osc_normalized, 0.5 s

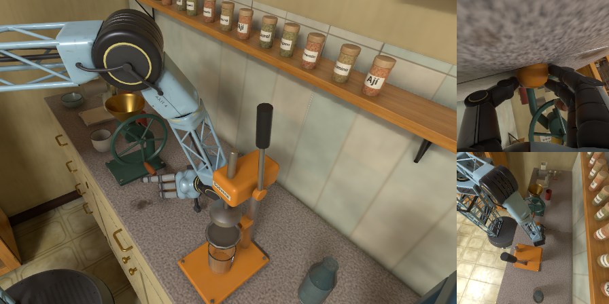R 630 -113 31, -14 80 -58, -96 4 29, 49, tips 0 -38 175, 30 36 178, 0 34 177, -30 108 170. Camera 277 -759 799, 54 55 -64, 76 -64 9

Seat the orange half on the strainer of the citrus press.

[0.125, -0.099, 0.235, 0.001, 0.002, -0.251, 0.55, 0.000, -0.023, 0.008, 0.000, 0.028, 0.009, 0.000, 0.023, 0.008, 0.000, -0.057, 0.031]
